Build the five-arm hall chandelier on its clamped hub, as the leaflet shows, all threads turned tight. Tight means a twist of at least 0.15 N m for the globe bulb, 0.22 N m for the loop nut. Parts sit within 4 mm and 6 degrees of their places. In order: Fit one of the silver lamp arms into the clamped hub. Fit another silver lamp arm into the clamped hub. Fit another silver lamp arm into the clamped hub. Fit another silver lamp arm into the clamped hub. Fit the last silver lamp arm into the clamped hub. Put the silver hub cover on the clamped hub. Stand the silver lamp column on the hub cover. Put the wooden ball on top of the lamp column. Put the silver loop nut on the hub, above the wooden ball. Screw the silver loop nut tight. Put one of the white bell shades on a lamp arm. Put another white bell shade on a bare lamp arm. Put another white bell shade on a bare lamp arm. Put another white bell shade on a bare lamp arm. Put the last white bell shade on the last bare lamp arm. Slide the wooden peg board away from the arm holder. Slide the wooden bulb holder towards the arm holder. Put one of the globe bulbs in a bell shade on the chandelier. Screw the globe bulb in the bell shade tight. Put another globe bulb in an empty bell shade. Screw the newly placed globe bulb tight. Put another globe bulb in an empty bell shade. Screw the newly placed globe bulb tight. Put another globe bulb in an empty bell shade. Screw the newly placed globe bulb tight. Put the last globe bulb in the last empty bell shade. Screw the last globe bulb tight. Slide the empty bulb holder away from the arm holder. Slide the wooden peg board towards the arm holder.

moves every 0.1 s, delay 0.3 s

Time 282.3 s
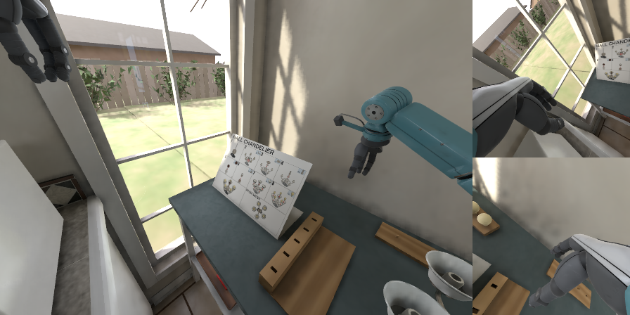C528 R597571357479596484581526553093t515493624i521601626m504601625e615549291 L427499319500600500527500404030t516476624i521431625m504431625e403505258 E484528

R498518529497526517500
R496521529500523515500
R495524530505516511500
R492530532513506503500
R489536533522497495500
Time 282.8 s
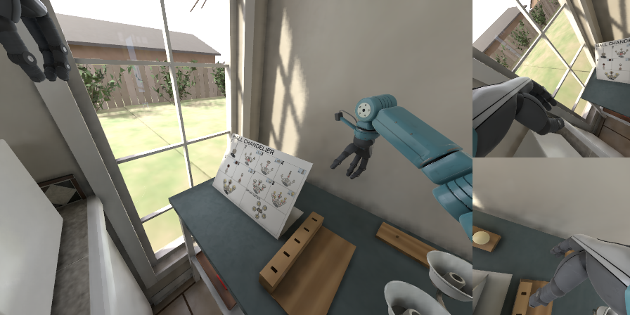C528 R595580373446584498583554514093t515493624i521601626m504601625e604548300 L428499319500600500527500404030t516476624i521431625m504431625e404505258 E484528

R486541533527491490500
R483544531529488489500
R482547529529488489500
R481548527529488489500
R482545525527489489500
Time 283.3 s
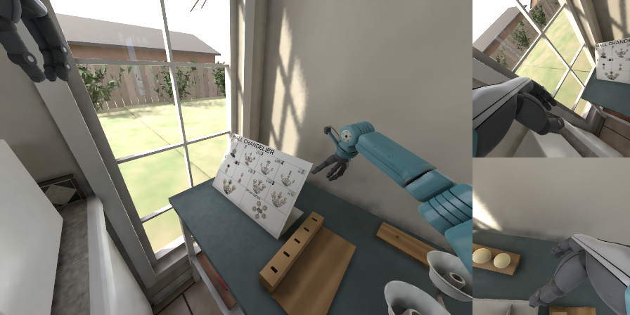C528 R589598390452584524585538537093t515493624i521601626m504601625e606560298 L428499319500600500527500404030t516476624i521431625m504431625e403505258 E484528

R483540522524490491500
R485533517517492494500
R488524513508496497500
R492514509503499499500
R496506504
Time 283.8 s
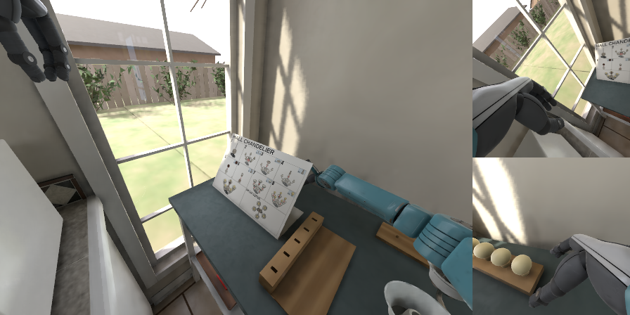C528 R581620404459576551579503561093t515493624i521601626m504601625e603574295 L428499319500600500527500404030t516476624i521431625m504431625e403505258 E484528

hold
hold
hold
hold
Re501495502
Re503489504
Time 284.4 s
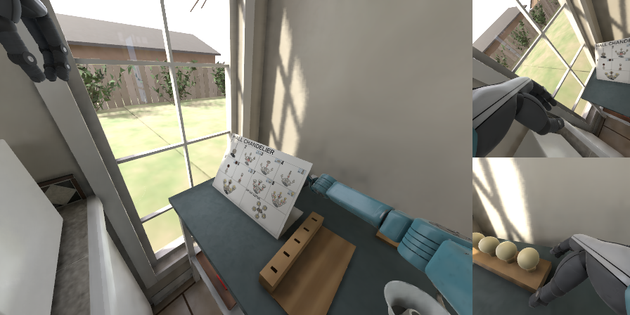C528 R579623406459574552579501561093t515493624i521601626m504601625e599577296 L428499319500600500527500404030t516476624i521431625m504431625e404505258 E484528

Re504485505
Re503484505
Re502484506
Re501484506
Re500485506
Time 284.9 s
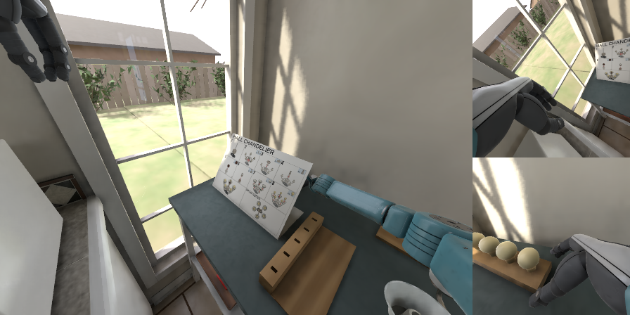C528 R579624406459574553579500561093t515493624i521601626m504601625e601571298 L428499319500600500527500404030t516476624i521431625m504431625e403505258 E484528

Re499485506
Re499485505
Re498485506
Re497485506
Re496487506
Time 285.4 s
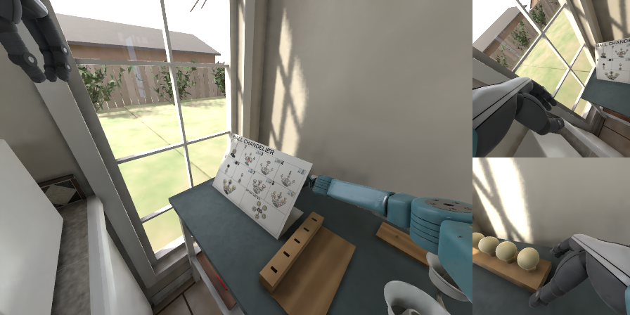C528 R579623406459574553579500561093t515493624i521601626m504601625e601563301 L428499319500600500527500404030t516476624i521431625m504431625e403505258 E484528

Re495486506
R500501500e493485507
Re493486506
R500500500
hold
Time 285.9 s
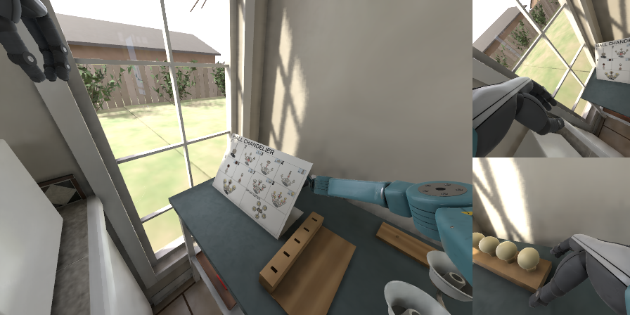C528 R579623406459574553579500561093t515493624i521601626m504601625e598555304 L428499319500600500527500404030t516476624i521431625m504431625e404505258 E484528

hold
R497503504t500502500i500502499m500498500
R494507508t500506500i500498499m500494500
R492510509t500506500 L500500500
R494510507t500506500i500500499m500494500e489512504
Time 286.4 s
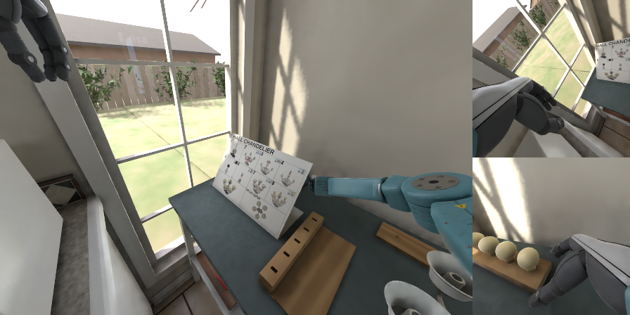C528 R579624407459574553579500561093t515493624i521601626m504601625e596554305 L428499319500600500527500404030t516476624i521431625m504431625e403505258 E484528

R495509506t500506500m500494500e489512503
R496509506t500506500i500504498m500494500e488510504
R497505504t500506500i500507498m500494500e491506503
Rt500506500i500509497m500495500e497503501
Rt500506500i500508498m499495501
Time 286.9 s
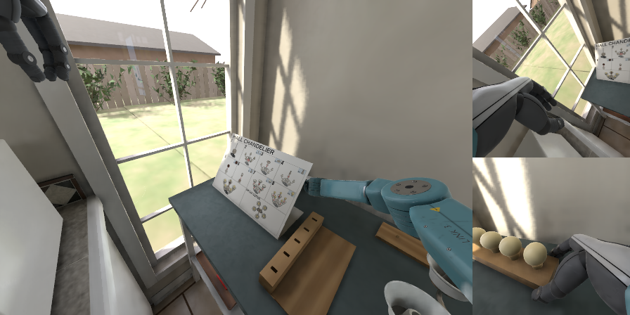C528 R576629411459574553579500561076t515503624i521595627m504591625e590560308 L428499319500600500527500404030t516476624i521431625m504431625e403505258 E484528

Rt500501500m499500500
Rt500506500i500499500m500498500
Rt501512500i500494502m500496500
Rt501517500i500491503m500494500
L500500500
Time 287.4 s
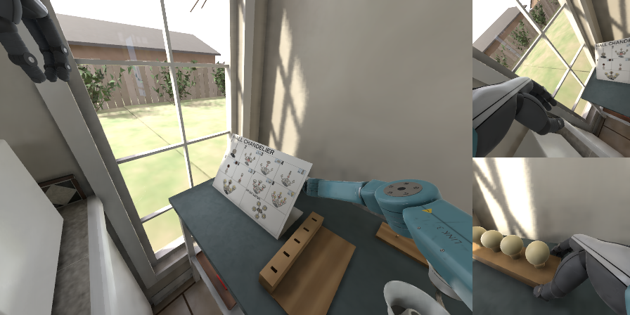C528 R576629411459574553579500561073t515507624i521601626m504589625e589560308 L428499319500600500527500404030t516476624i521431625m504431625e403505258 E484528

Rt500514499i500494501m500491499
Rm500489499
hold
Rt501514499i500499500
R499501500
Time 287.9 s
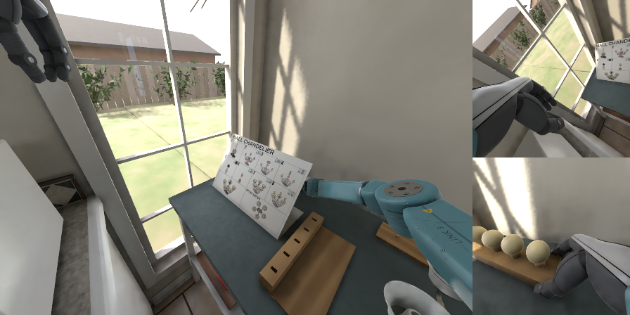C528 R576629411459574553579500561066t515510625i521593628m505589625e589560308 L428499319500600500527500404030t516476624i521431625m504431625e403505258 E484528

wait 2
R504501493499500500500
R509501486498500499500e521498491
R515500479497500498500
R518500474495500497500
R520499472493500495500
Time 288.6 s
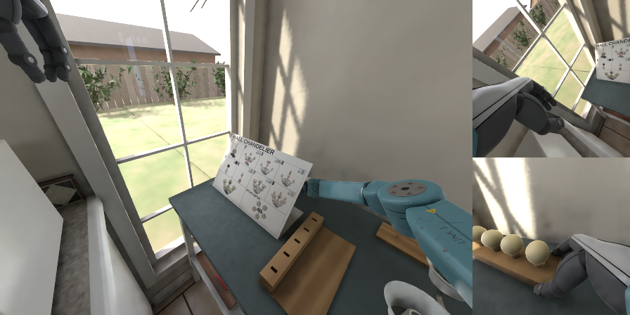C528 R577629408460575552579500561066t516509625i521592628m505589625e593560306 L428499319500600500527500404030t516476624i521431625m504431625e404505258 E484528

R520499472490500492500
R518499473487500491500
R517499475486500490500t499516499
R517499475485500489500e507485495
R518499474485500488500e507489495
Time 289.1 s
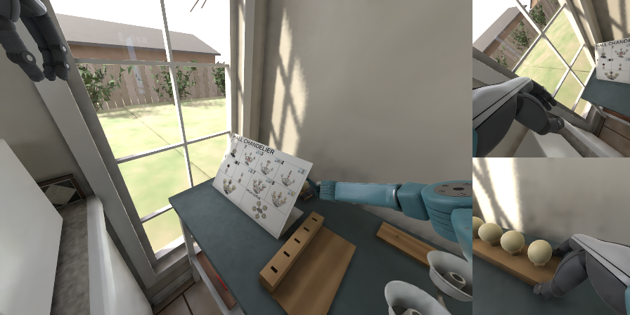C528 R588629393470587538579500561066t516509625i521592628m505589625e605553299 L428499319500600500527500404030t516476624i521431625m504431625e404505258 E484528

R518500473484500488500e507494494
R518500473484500488500
R518500473484500488500
R519501473485500488500
R518501474486500489500
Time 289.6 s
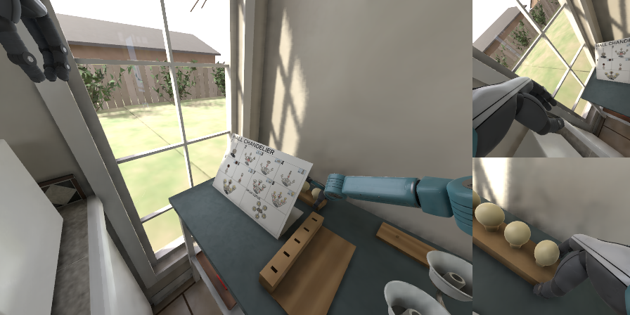C528 R598629378490599513579500562066t516509625i521592628m505589625e609549296 L428499319500600500527500404030t516476624i521431625m504431625e403505258 E484528

R518501474486500489500
R517502474487500491500t498516498m500491499
R517502475489500492500
R517502475492500494500
R518502475494500496500
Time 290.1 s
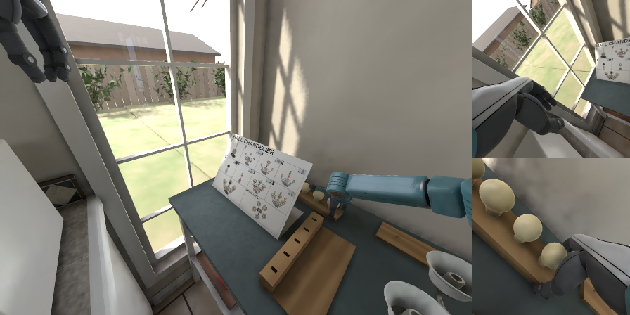C528 R608629363509599489579500562067t516509625i521593628m505589625e611547294 L428499319500600500527500404030t516476624i521431625m504431625e403505258 E484528

R516502479496500498500
R511502485497500498500
R506502492
hold
Rt497516499
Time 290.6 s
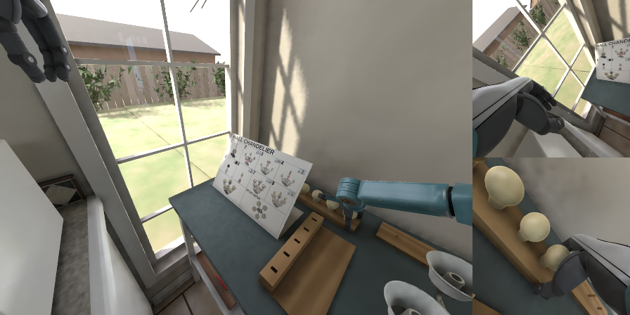C528 R615629353515597481578500562067t516509624i521593628m505589625e617547288 L428499319500600500527500404030t516476624i521431625m504431625e403505258 E484528

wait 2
R501501500t499508500m500496500
R501500500t501500500i500501500m500500501
Rt500499500m500501500
R500499500t500499500i500502500m500502500
Rt500498500m500502500
Rt500498500i500501500m500503500
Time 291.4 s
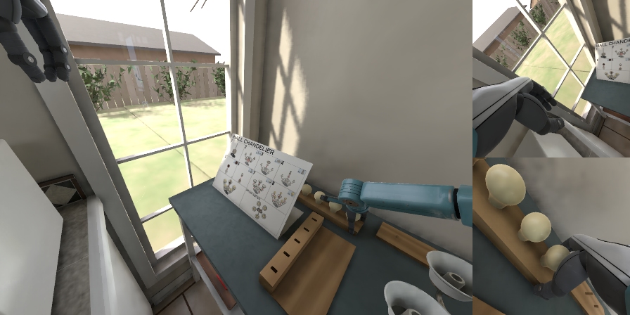C528 R615629352516597480579500562070t516507625i521594628m505590626e617547288 L428499319500600500527500404030t516476624i521431625m504431625e403505258 E484528

R499499501t500489500i500506499m500508500
Rt499489500i500510498
Ri500509497m499505499
Ri500507498
hold
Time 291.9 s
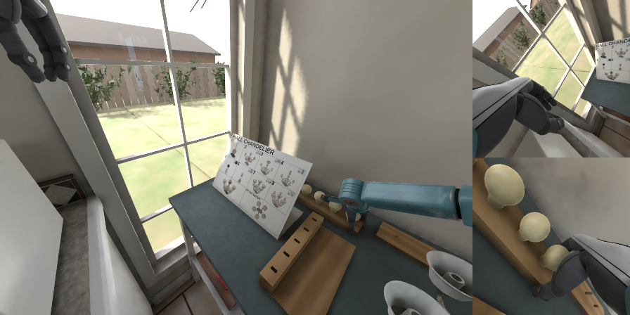C528 R615628352515597480579500562084t516498625i521598627m505597626e618547287 L428499319500600500527500404030t516476624i521431625m504431625e403505258 E484528

hold
E493500
Ri500499500 E472502
Ri500498501 E440505
Ri500497501 E407508
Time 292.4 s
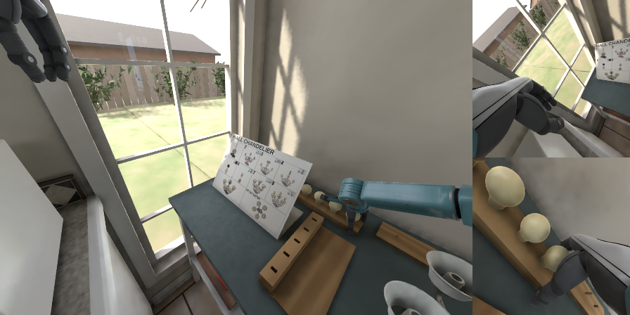C528 R615628352515597481578500562092t515495624i521605624m504598625e617547288 L427499319500600500527500404030t516476624i521431625m504431625e403505258 E484528

Ri500496501 E380510
Ri500495500 E364512
E361512
E371511
E393509
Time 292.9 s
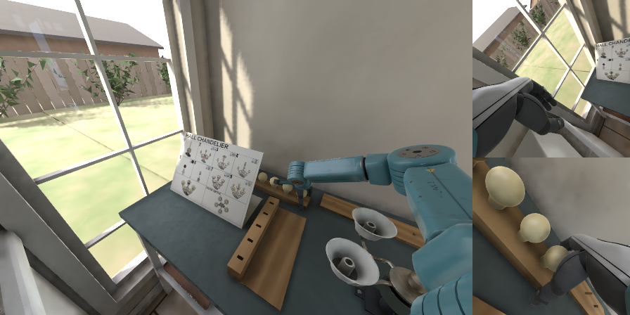C530 R554627388522597489546500589090t515494624i521601626m504598625e582546331 L396499281500600500564500423030t516476624i521431625m504431625e399504216 E460530

E425506
hold
hold
hold
hold
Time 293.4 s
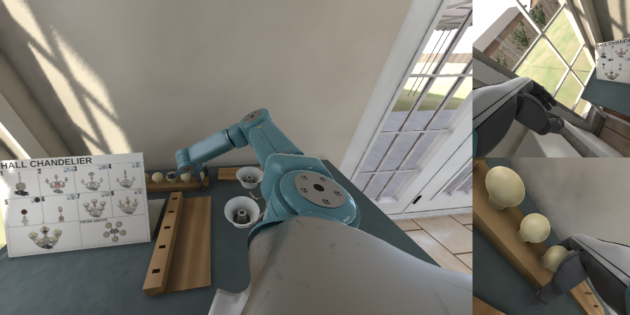C533 R453626391525597503488500599089t515494624i521598625m504598625e509545360 L384497213500600500596500473030t516476624i521431625m504431625e423503161 E425533

hold
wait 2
R500490500 L498494490501500502500e505495490
R500479501 L496488478501500505500e511491477
R500473500 L495481464502500508500e517488467
R500472499 L493477457503500510500e517492465
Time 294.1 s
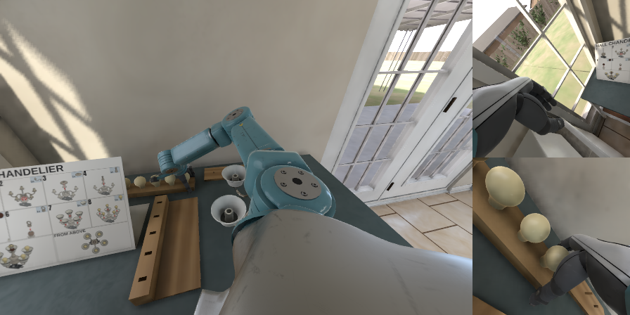C533 R447626389525597504484500599089t515494624i521598625m504598625e505545360 L384497209500600500597500476030t516476624i521431625m504431625e426502157 E423533

R500469500 L490474452503500511500e516496468
R498463500 L490472450503500512500
R495454500 L491472449503500512500
R488449498499499501500 L491472448503500513500
R471461496496494507500 L490472448503499513500
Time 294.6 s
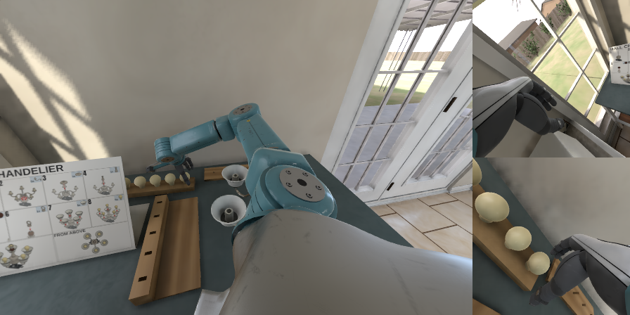C533 R447610389524597504484500599089t515494624i521598625m504598625e510541360 L380485188483598504596517477030t516476624i521431625m504431625e435499140 E423533

R455477493493489514500 L490472448502499512500
R445491493492486517500e484493497 L489472450502500512500
R441499492493486517500 L490472450503500512500
R440503491493486517500 L491475453503500512500
R440504492492486517500 L491479458502499510500
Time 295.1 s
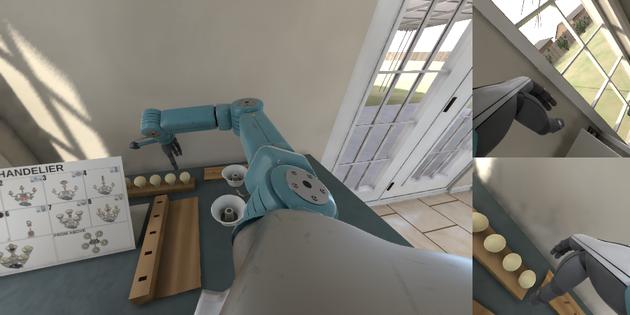C533 R429592387508600498471505595089t515494624i521598625m504598625e506537360 L373469159460591510588541478030t516476624i521431625m504431625e440499131 E423533

R440504493492486517500 L493483468501499508500
R441505492493486517500e469507491 L496486477501500506500
R441506492493485518500e466510488 L498493487501500504500
R444510494493486517500 L498498496
R461522496495491512500
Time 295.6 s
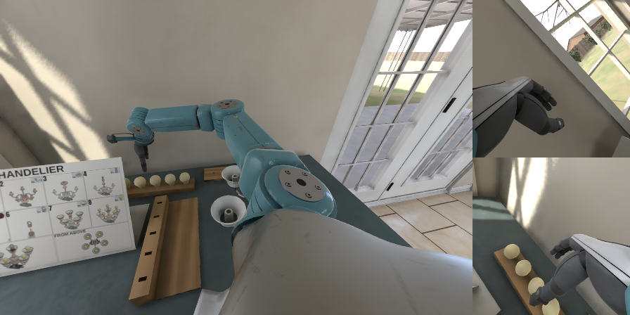C533 R396593382481597482446505584089t515494624i521598625m504598625e490539356 L368458139446583514581556481030t516476624i521431625m504431625e444496131 E423533

R480535498
R492535500
R498527500500500501500
R500514500
hold
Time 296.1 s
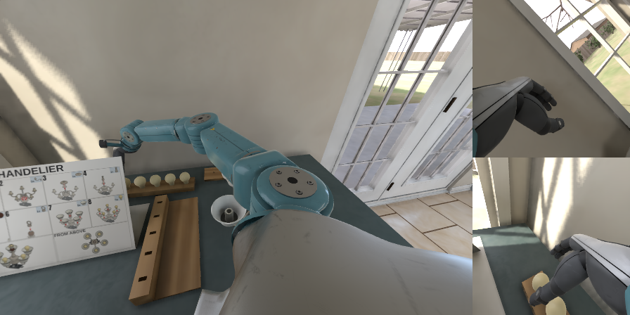C533 R379603379469591472434501575089t515494624i521598625m504598625e477549349 L368457138444582514580557481030t516476624i521431625m504431625e444496130 E423533

R500501500
hold
hold
hold
R500506500t500505500i500493500m500494500
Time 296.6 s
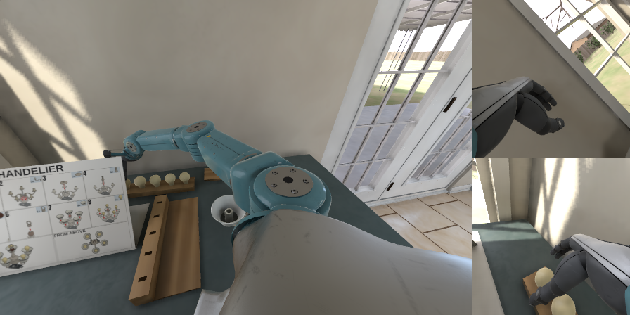C533 R378608379469591472434500575089t515494624i521598625m504598625e477551349 L368457138444582514580557481030t516476624i521431625m504431625e444496131 E423533

R500511500
R500514500i500494500
R500513500t500504499i500494500m500495500
R500512499t500504499i500493500m500495500
R500511500t500505500m500495500
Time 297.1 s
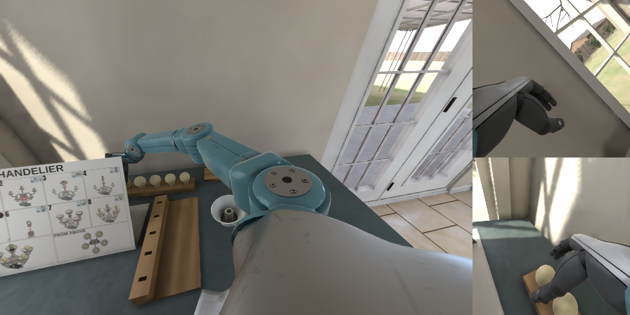C533 R378612379469591472434500575078t515499625i521592625m504593625e476553348 L368457138444582514580557481030t516476624i521431625m504431625e444496130 E423533

R500507500t500506500i500494500m500495500
R500503500t500507500i500494500m500495500
Rt500506500i500494500m500495500
Rt500506500i500495500m500495500
Rt500506500i500495500m500495500
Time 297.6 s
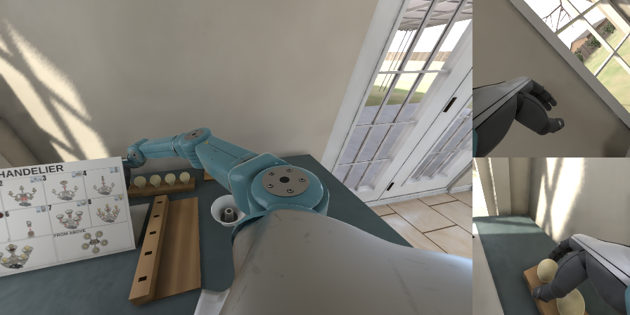C533 R378616379469591472434500575060t515508624i521582625m504585625e475556347 L368457138444582514580557481030t516476624i521431625m504431625e444496130 E423533

Ri500495500m500495500
Rt500505500i500495500m500495500
Rt500504500i500496500m500495500
Rt500504500i500496500m500495500
Rt500504500i501496500m500495500
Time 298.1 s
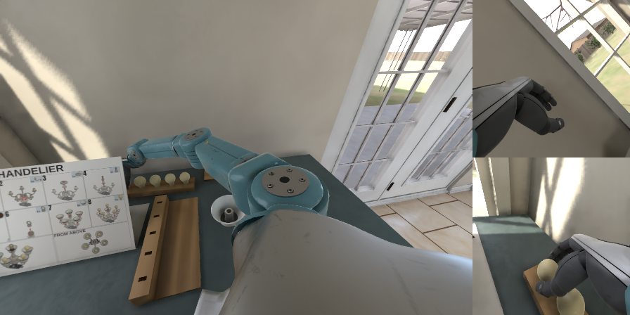C533 R378616379469591472434500575046t515515624i521574625m504578625e475556347 L368457138444582514580557481030t516476624i521431625m504431625e444496131 E423533

Rt500504500i501499500m500495500
Rt500499500i500501500m500495500
Rt501500500i499500500m499500500
Rt500507499i499495499m500499499
Rt501515498i500491499m500498499
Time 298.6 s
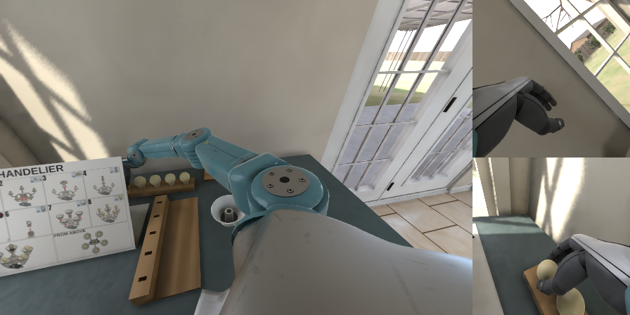C533 R378616379469591472434500575041t515517624i521573625m504572625e475556347 L368457138444582514580557481030t516476624i521431625m504431625e444496130 E423533

Rt501519497i500489498m500495499
Rt501517497m500495499
Rt501517497i500488497m500493498
hold
R500494500
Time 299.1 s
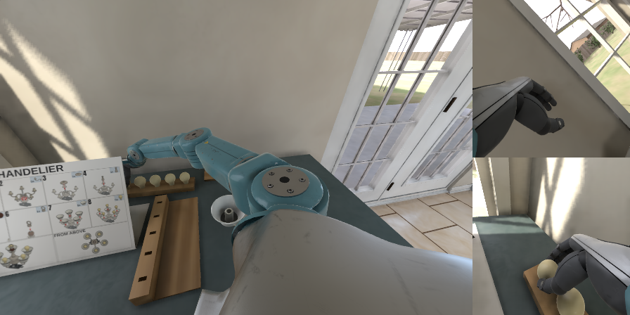C533 R378616379469591472434500575037t515520624i521572625m504572625e475556347 L368457138444582514580557481030t516476624i521431625m504431625e444496130 E423533

R500484500
R501474501
R502468502498500500500e506482506
R505461505495501500500e507480506
R509452509492502499500e507479505
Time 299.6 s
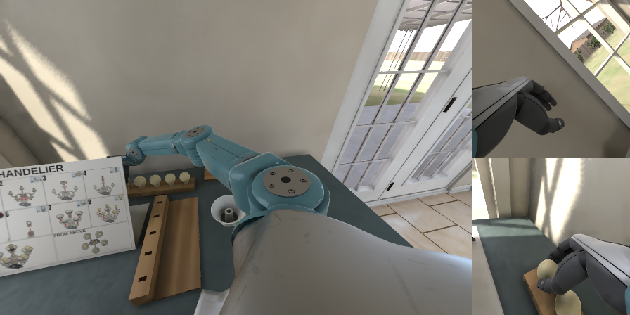C533 R379610379469591472434500575037t515519624i522571625m504572625e477552349 L368457138444582514580557481030t516476624i521431625m504431625e444496130 E423533

R514444510491502499500
R518439508493502499500
R522439504498500499500
R525439500503499499500
R526442498506499500500e529476510
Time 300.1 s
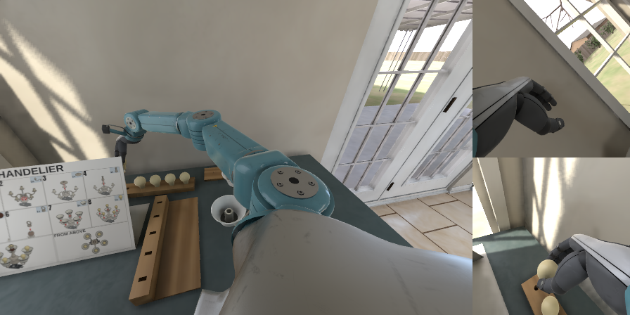C533 R384584383468587463437510577037t515519624i522571625m504572625e482541352 L368457138444582514580557481030t516476624i521431625m504431625e444496130 E423533

R525446497506499500500e526477507
R522455497505499500500e519484504
R516465498504499500500
R510478499503499499500
R504490499
